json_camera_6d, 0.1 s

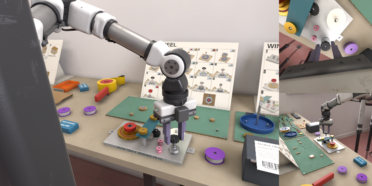R 103 132 590, 5 92 38, 93 -19 33, 36. Base. Camera 411, -5 -92 -38
{"arm": {"position": [0.103, 0.132, 0.590], "rotation": [-0.375, -0.337, 0.864, 0.926, -0.187, 0.329], "gripper": 0.036}, "base": [0.000, 0.000, 0.000]}

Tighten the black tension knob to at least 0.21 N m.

{"arm": {"position": [0.103, 0.132, 0.590], "rotation": [-0.570, -0.288, 0.769, 0.820, -0.257, 0.512], "gripper": 0.000}, "base": [0.000, 0.000, 0.000]}
